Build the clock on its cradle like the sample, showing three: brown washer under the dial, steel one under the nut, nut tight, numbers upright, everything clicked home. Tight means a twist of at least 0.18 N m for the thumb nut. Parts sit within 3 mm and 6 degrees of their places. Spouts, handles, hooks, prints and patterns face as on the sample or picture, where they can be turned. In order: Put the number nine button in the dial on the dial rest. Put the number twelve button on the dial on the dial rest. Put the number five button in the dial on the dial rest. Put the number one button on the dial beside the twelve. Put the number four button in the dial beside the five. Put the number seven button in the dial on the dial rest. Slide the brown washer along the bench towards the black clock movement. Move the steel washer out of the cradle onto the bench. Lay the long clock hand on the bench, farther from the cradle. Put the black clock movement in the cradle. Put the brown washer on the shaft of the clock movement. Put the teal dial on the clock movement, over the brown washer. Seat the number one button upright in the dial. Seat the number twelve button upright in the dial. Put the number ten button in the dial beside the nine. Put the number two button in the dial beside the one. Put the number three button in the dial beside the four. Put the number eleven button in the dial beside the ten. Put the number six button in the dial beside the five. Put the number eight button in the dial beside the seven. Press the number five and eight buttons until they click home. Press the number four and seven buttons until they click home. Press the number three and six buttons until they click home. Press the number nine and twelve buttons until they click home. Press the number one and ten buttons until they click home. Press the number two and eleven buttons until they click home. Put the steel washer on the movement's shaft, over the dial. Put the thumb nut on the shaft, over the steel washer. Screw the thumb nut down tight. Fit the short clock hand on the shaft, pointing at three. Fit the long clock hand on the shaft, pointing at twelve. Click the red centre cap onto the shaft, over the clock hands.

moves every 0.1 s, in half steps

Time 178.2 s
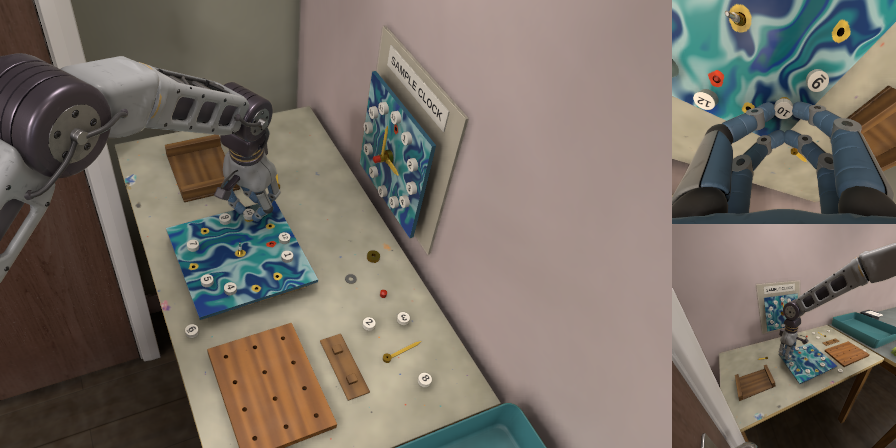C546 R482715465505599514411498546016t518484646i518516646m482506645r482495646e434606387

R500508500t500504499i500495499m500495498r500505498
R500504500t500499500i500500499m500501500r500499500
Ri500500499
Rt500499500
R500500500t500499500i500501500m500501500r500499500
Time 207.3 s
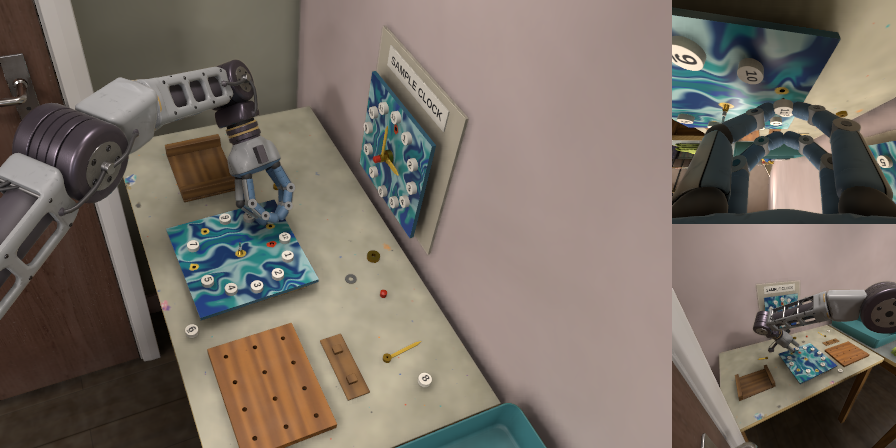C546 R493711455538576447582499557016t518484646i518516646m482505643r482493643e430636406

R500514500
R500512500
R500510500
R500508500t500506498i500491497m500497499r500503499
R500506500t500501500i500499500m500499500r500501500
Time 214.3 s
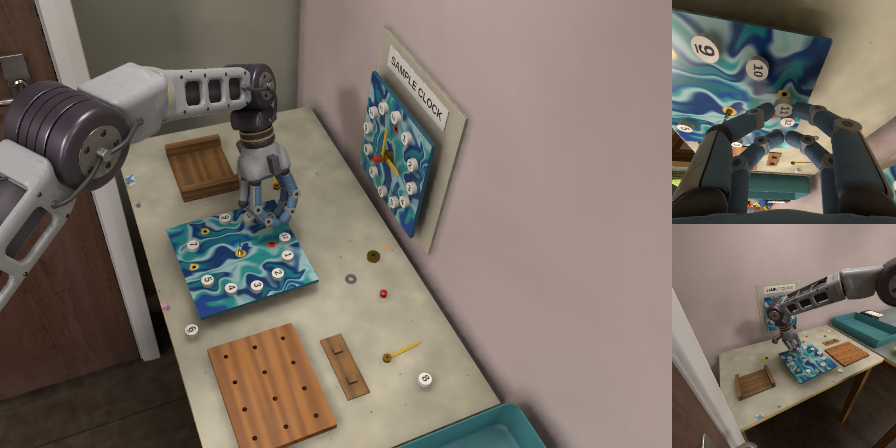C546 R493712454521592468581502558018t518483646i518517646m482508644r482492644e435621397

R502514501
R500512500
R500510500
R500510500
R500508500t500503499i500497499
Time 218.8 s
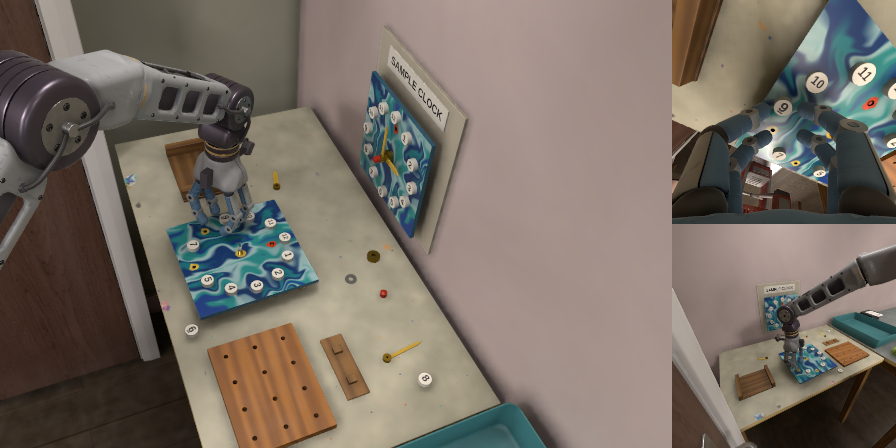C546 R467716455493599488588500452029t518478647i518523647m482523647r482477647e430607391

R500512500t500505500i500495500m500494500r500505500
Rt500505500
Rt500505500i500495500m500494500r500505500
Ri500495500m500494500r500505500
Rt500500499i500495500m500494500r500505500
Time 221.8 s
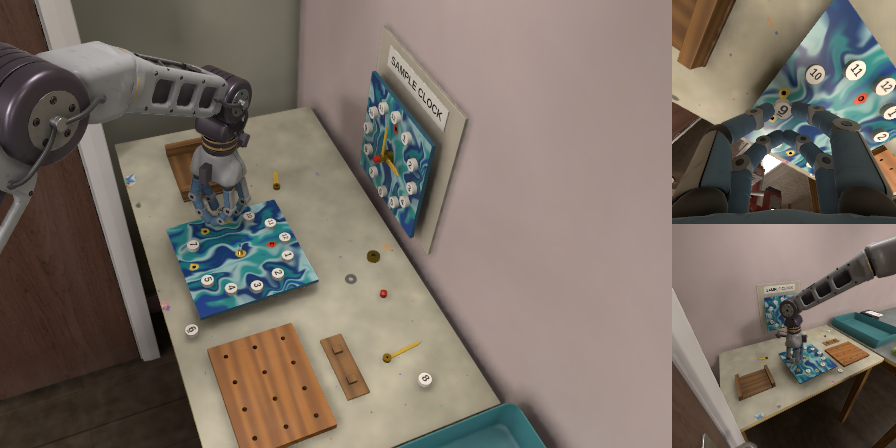C546 R466710454494599490591502459016t518483646i518515646m482504646r482493646e429603388

R501506504500506500500
R504508508499510502500
R504510508499510502500
R503510503
R499512502
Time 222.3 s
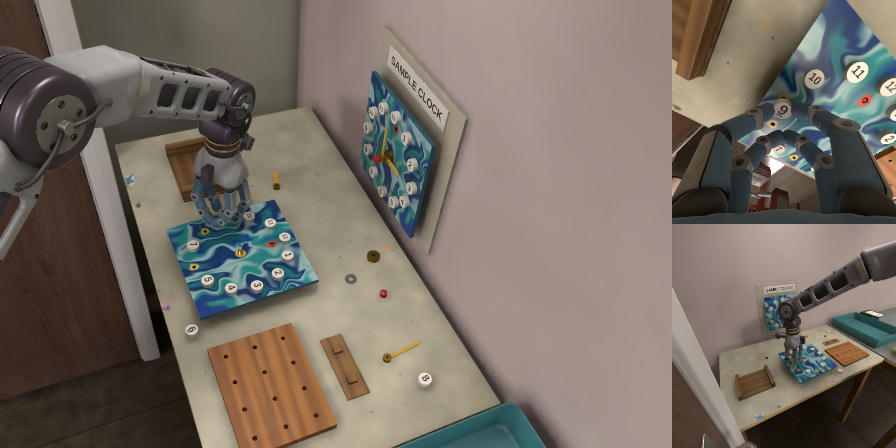C546 R467712455492599490589502454016t518483646i518515646m482504646r482493646e430605389

R500512500
R500512500
R500512500
R500514500
R500512500
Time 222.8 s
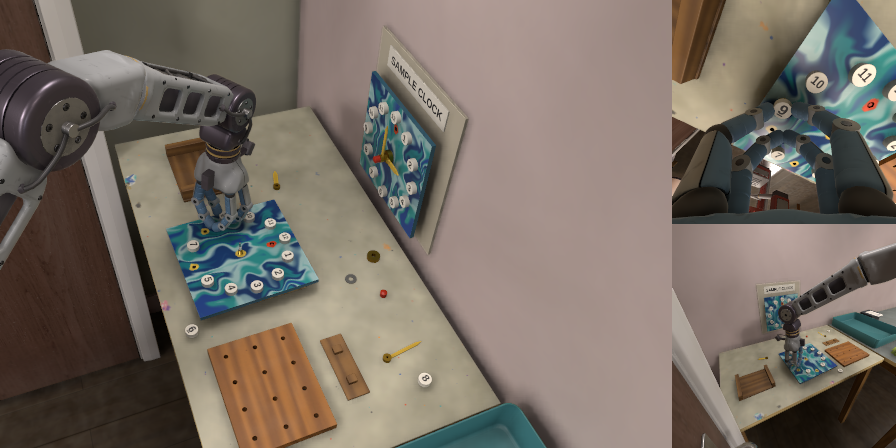C546 R467716455492599490589502454016t518483646i518515646m482504646r482493646e431607390

R500510500t500507497i500490496m500489494r500511495
R500506500t500502499i500498499m500497499r500503499
Rt500499500i500501500m500501500r500499500
hold
Rt500499500m500501500
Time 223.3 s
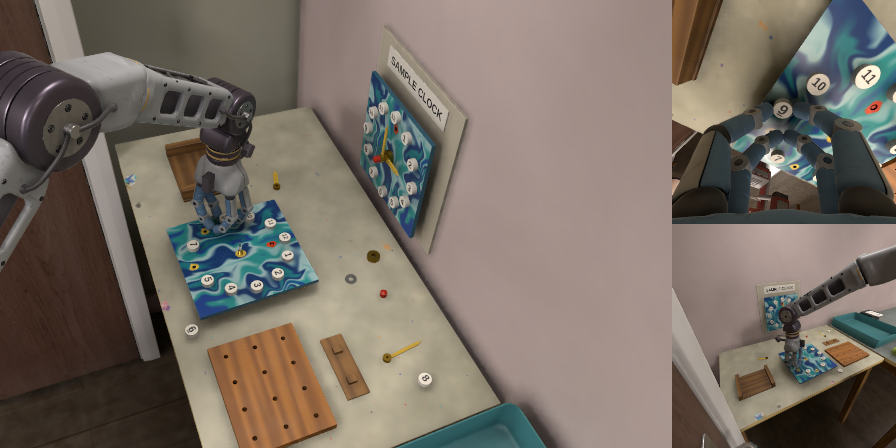C546 R467717455492599490589502454020t518481646i518517646m482506647r482491647e431607390

R500500500t500499500i500501500r500499500
Rt500496500i500504500m500503500r500497500
Rt500493500i500508500m500509500r500490500
Rt500494500i500506500m500513500r500487500
Rt500498500m500514500
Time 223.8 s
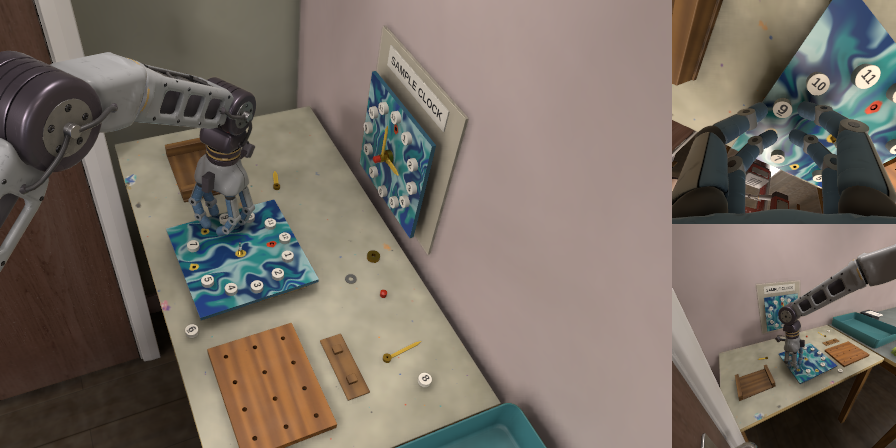C546 R467717455492599490589502454033t518474647i518524646m482515647r482482647e431607390

Rt500501500i500500501
Rt500502500i500499500m500505500
Rt500502500
Rt500502500i500499500
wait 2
R500490500
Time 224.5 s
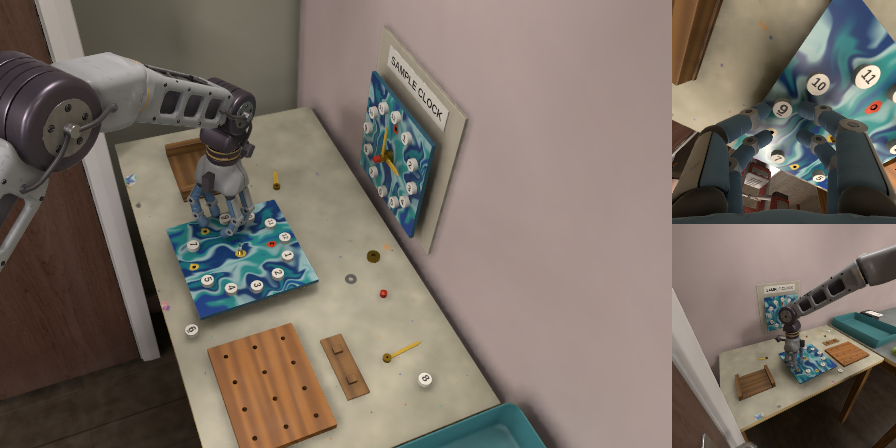C546 R467717455492599490589502454029t518477646i518523647m482522647r482478647e431607390

R499476496
R497460478498496499500
R496456454496490501500
R492466420494488500500
R489486391491486501500
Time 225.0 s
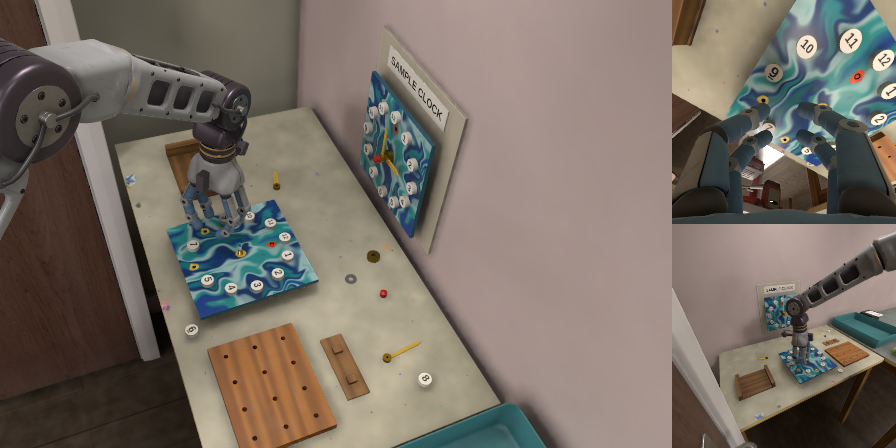C546 R466708443493599487591501459029t518477646i518523647m482522647r482478647e429599384

R486498376491484501500
R486502374491484501500
R487500372491484501500
R486502374491484501500
R486504380491486501500
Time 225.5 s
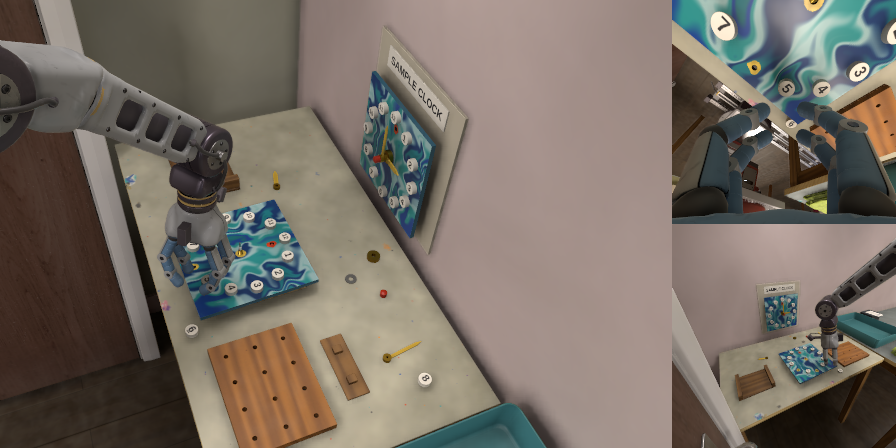C546 R462709412494598479596500472029t518477646i518523647m482522647r482478647e426585369

R487508391491488501500
R491522417491488501500
R495538444493490502500
R497542472495494503500
R498532487
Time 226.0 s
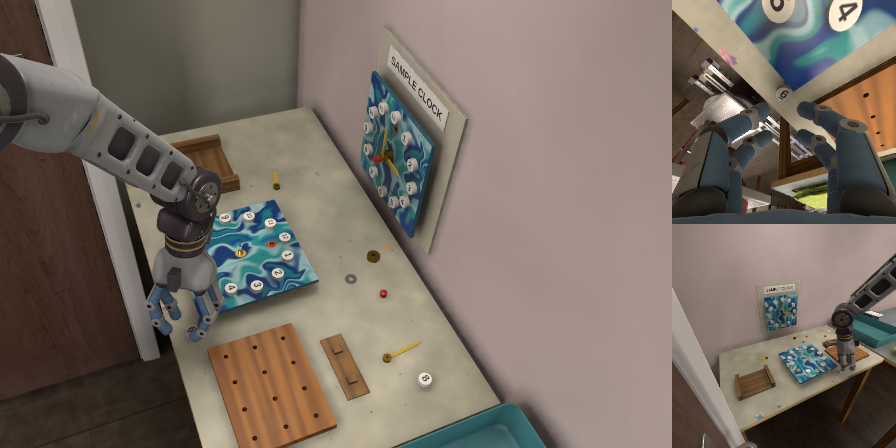C546 R460716395494596474598500480029t518477646i518523647m482522647r482478647e426582364

R499518497498498499500
hold
hold
hold
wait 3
R501512503
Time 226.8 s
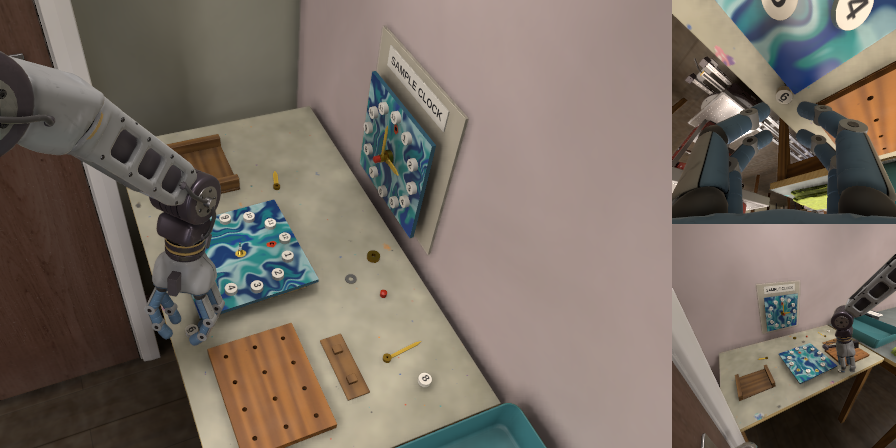C546 R460717395495596473598500481029t518477646i518523647m482522647r482478647e427583365

R503524503
R503532503
R502528501t500501500i500498500m500498500r500502500
R500520500t500505500i500495500m500495500r500505500
R500510500i500495500m500495500
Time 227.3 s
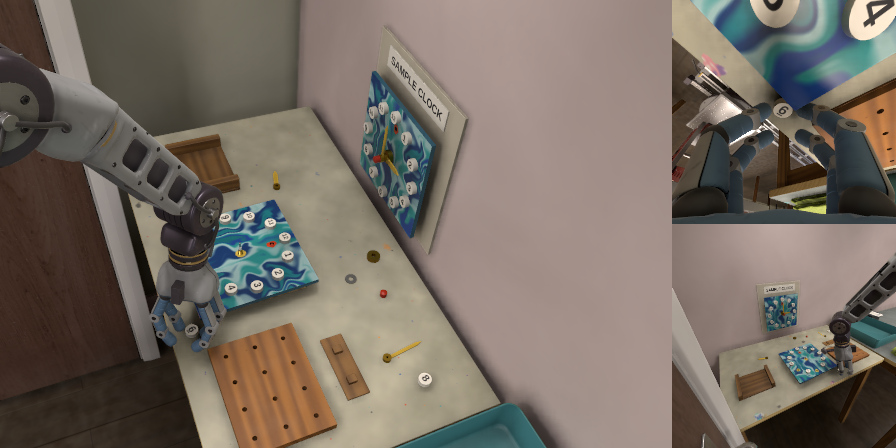C546 R460724396495596473598500480024t518480646i518520647m482520647r482480647e430587369

Rt500505500i500495500m500495500r500505500
Rt500501500i500499500m500498500r500501500
Rt500504498i500493497m500493497r500507497
Rt500509497i500486495m500488495r500512495
Rt500511496i500483494m500485494r500515494
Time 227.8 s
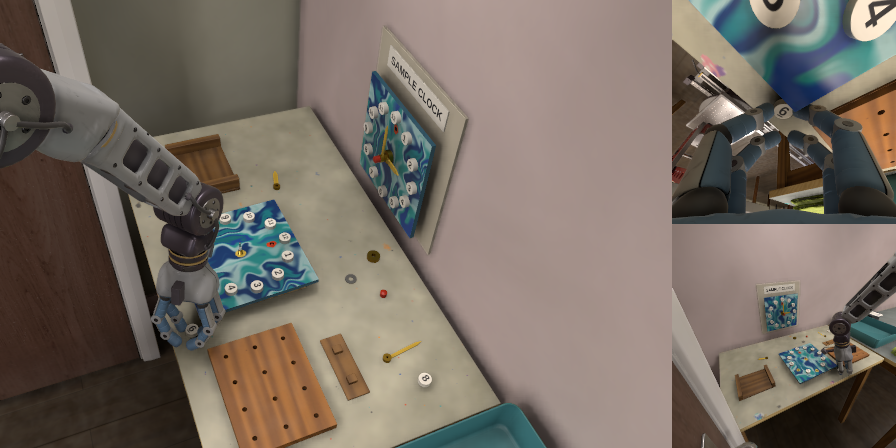C546 R460724396495596473598500481017t518483646i518516646m482509643r482491643e430587369

Ri500485494
Rt500512496i500484494m500493498r500507498
Rm500494498
hold
hold
R500488500
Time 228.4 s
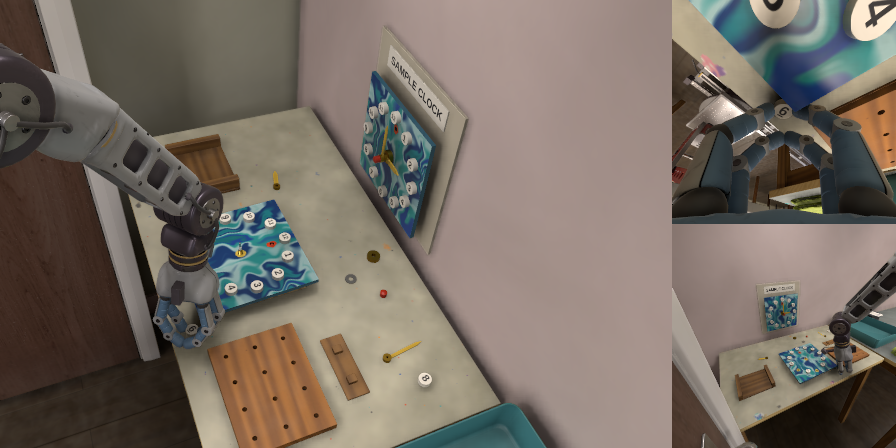C546 R460724396495596473598500481016t518484646i518516646m482506643r482494643e430587369

R500474500500502500500
R499452502502506501500
R499438508502510501500
R496434532502514501500
R492448563500518500500
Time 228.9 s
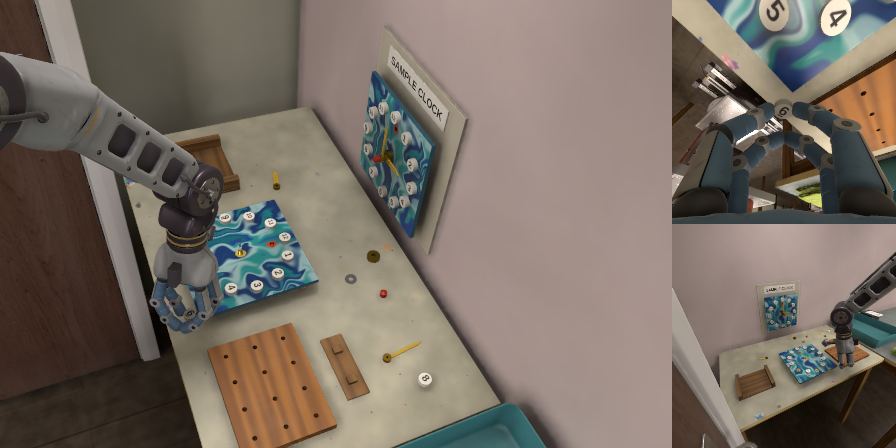C546 R460712398493597475597500475016t518484646i518516646m482506643r482494643e426582364

R489468593499520502500
R486486609499520502500
R487500605500518500500
R489504587502514501500
R494512557502508501500
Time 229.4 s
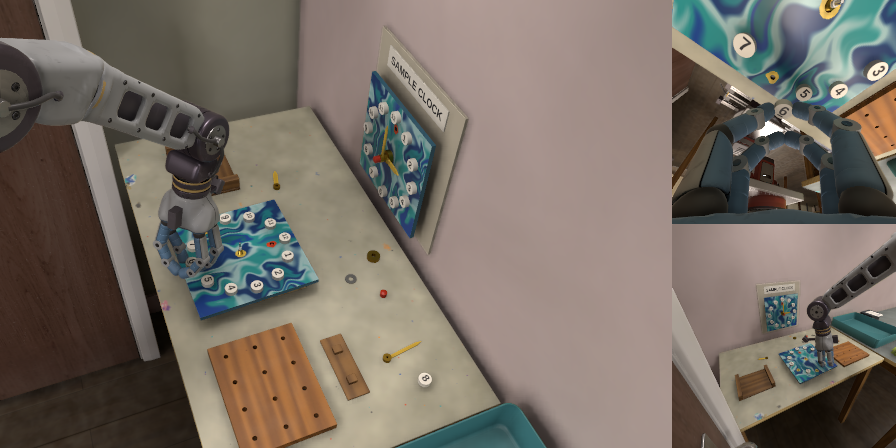C546 R458708420489596476592500461016t518484646i518516646m482506643r482494643e425588375

R496516530502506501500
R499512510
R499504502
hold
hold
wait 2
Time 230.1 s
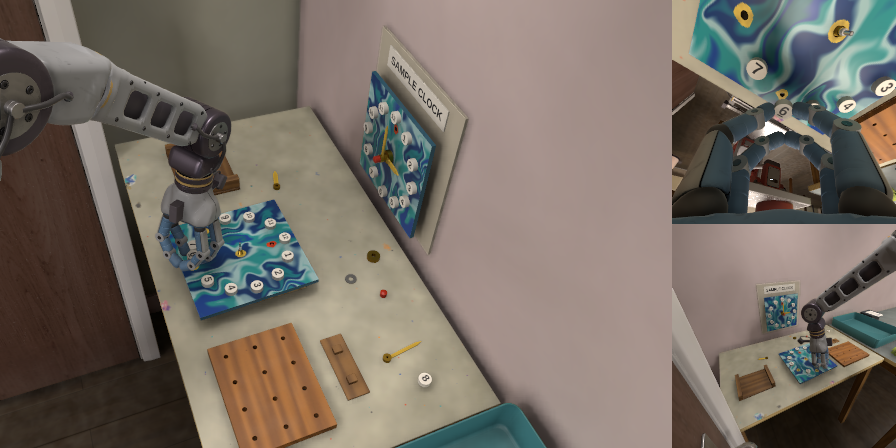C546 R457710426488597477590501457016t518484646i518516646m482506643r482494643e426591377

hold
R498502499500502500500
R497506501503506499500
R497510501503506499500
R497510501
R498512499
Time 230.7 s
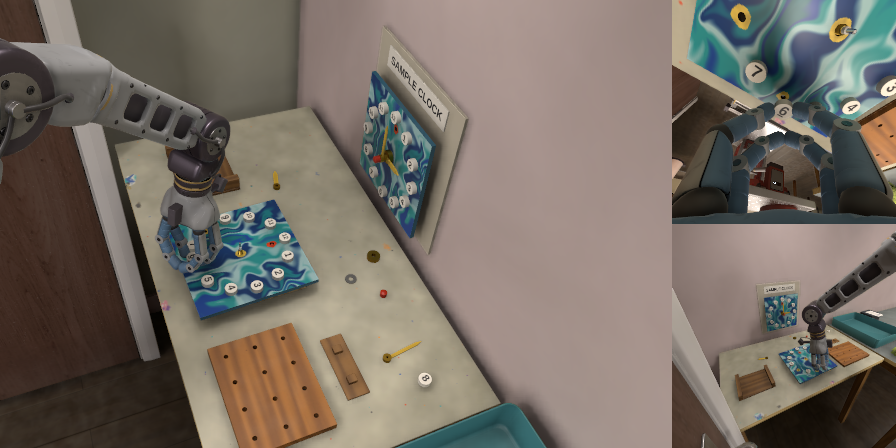C546 R456712426488597478589501455016t518484646i518516646m482506643r482494643e426591377

R500512500
R500514500
R500512500
R500512500
R500510500
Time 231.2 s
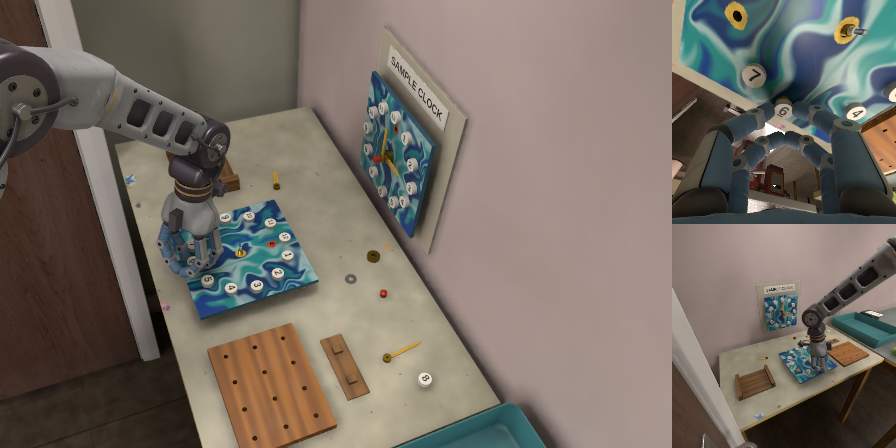C546 R456715426488597479589501455016t518484646i518516646m482506643r482494643e426592379

R500508500t500506498i500492498m500497499r500503499
R500506500t500499500i500499500m500499500r500501500
Ri500501500m500501500r500499500
hold
Rt500500499i500501500m500501500r500499500
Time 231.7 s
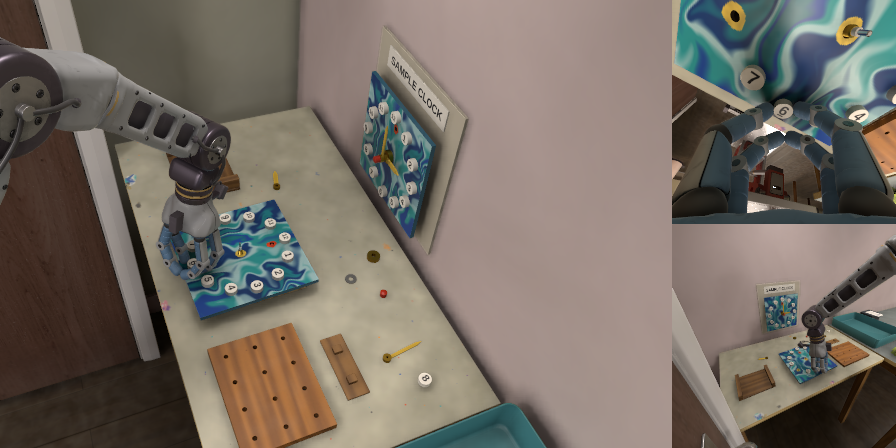C546 R456716426488597479589501455020t518482647i518518647m482508643r482492643e427593379

Rt500499500i500501500m500501500r500499500
Rt500495499i500505499m500505500r500495500
Rt500494500i500507500m500511502r500489502
Rt500496500i500505500m500512502r500488502
Rt500500501i500501500m500509502r500491502
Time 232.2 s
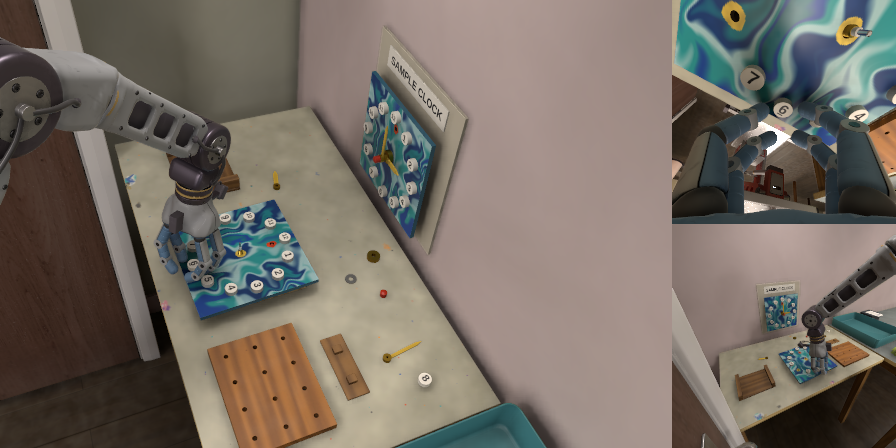C546 R456716426488597479589501455031t518476646i518524646m482518645r482482645e427593379

Ri500499500m500506501r500494501
Rt500501500m500503501r500497501
Rm500502501r500498501
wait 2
R501488498500502500500
R508478496501506498500
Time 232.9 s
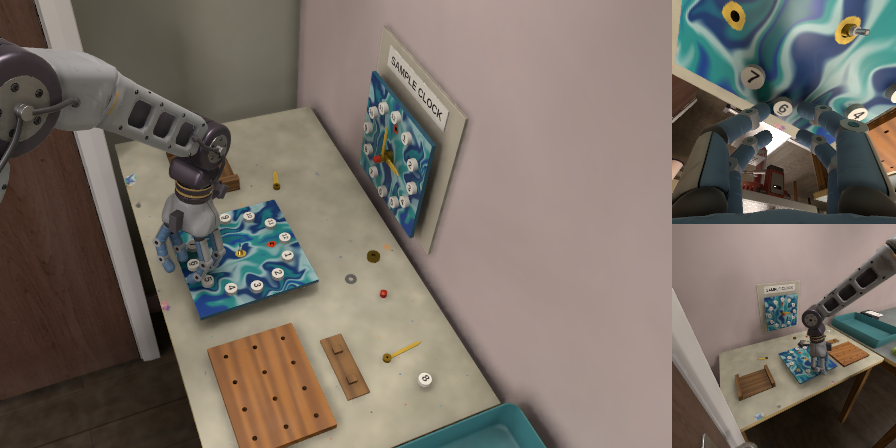C546 R456716426488597479589501454029t518478646i518523646m482522647r482478646e427593379

R533476483501512496500
R561486467501518496500
R590494449501524496500
R605498442503528497500
R615500438504530495500
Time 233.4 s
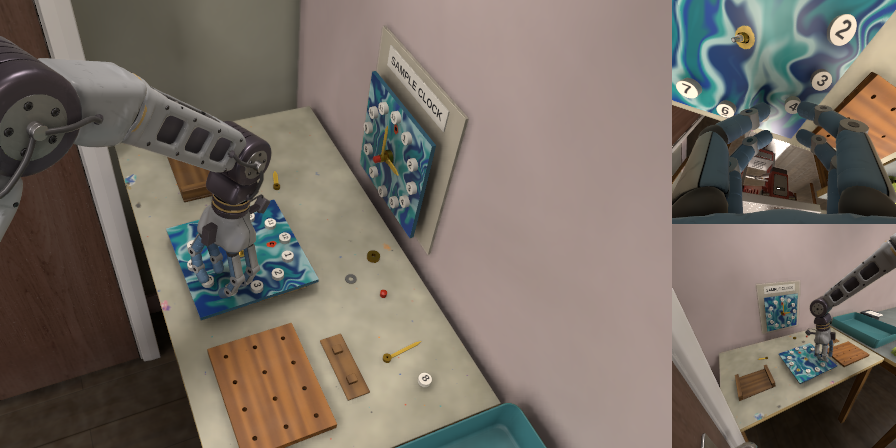C546 R475712415487598483579500438029t518478646i518523646m482522647r482478647e434591372

R615500438504532495500
R615500438502534494500
R615500438502536494500
R615500438504534495500
R615500438503534497500
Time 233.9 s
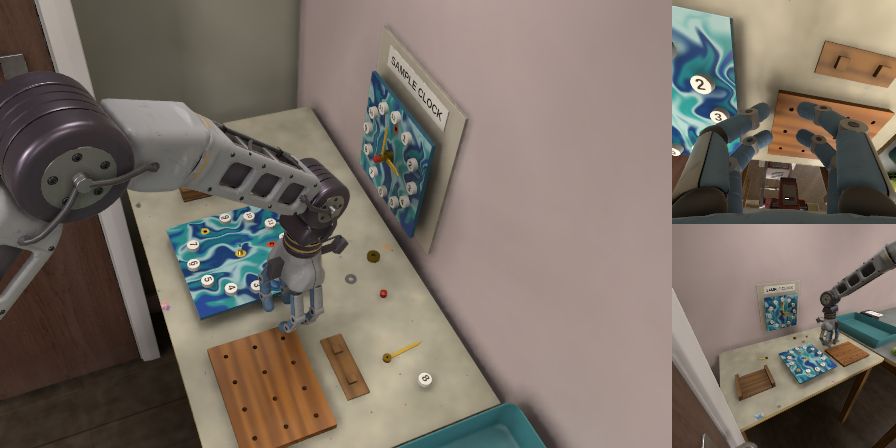C546 R504712400487599490557499418029t518478646i518523646m482522647r482478647e449595362

R615500438503534497500
R615500438503534497500
R615500436503532497500
R617502439503530499500
R617504445501524498500
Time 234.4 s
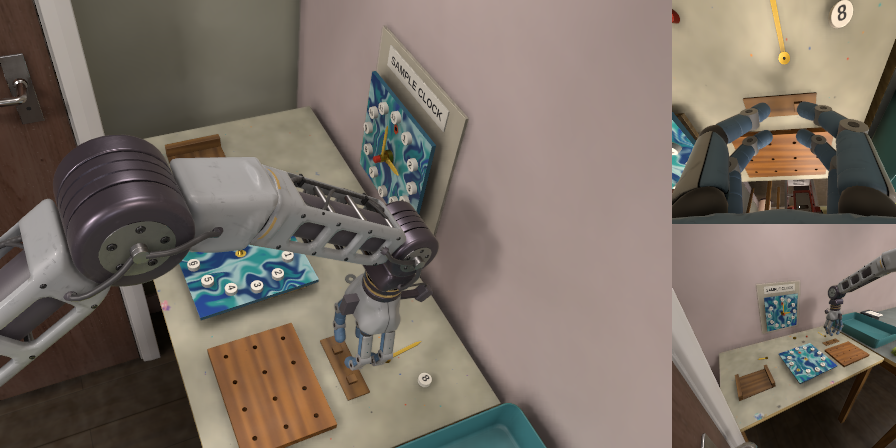C546 R529712386486599495534500406029t518478646i518523646m482522647r482478647e464604352

R616506453501520498500
R607514469
R591522485
R560524496
R532522500
